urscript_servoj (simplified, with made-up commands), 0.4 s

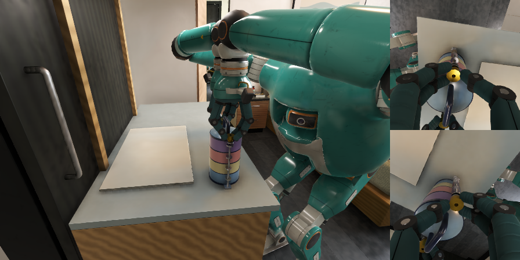R joints 132 58 -69 122 110 -94 -99, 392 -61 865, 0 0 -100, -97 -26 0, 11, tips 0 -15 145, 12 15 146, -12 12 146. L joints 130 53 -68 112 -74 98 76, 433 43 867, 0 0 -100, 97 -25 0, 12, tips 0 15 145, 12 -12 146, -12 -15 146. Torso joints 275. Base. Camera 694 406 1077, -37 -83 -41, -91 42 -2
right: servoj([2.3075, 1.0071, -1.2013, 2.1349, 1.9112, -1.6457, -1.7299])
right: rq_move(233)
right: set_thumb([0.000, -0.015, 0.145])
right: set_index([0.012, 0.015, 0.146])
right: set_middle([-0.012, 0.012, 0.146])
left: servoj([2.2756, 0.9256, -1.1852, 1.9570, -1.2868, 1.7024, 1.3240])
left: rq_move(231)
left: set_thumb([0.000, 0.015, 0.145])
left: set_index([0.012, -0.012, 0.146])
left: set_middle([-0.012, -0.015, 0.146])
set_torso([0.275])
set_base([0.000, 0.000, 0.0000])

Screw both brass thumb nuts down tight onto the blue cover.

right: servoj([2.3907, 1.0330, -1.2975, 2.1430, 1.9380, -1.5782, -0.9022])
right: rq_move(255)
right: set_thumb([0.000, -0.005, 0.141])
right: set_index([0.012, 0.007, 0.143])
right: set_middle([-0.012, 0.006, 0.143])
left: servoj([2.2343, 0.9049, -1.1248, 1.9568, -1.3089, 1.7471, 0.4936])
left: rq_move(255)
left: set_thumb([0.000, 0.005, 0.141])
left: set_index([0.012, -0.008, 0.144])
left: set_middle([-0.012, -0.006, 0.143])
set_torso([0.273])
set_base([0.000, 0.000, -0.0001])
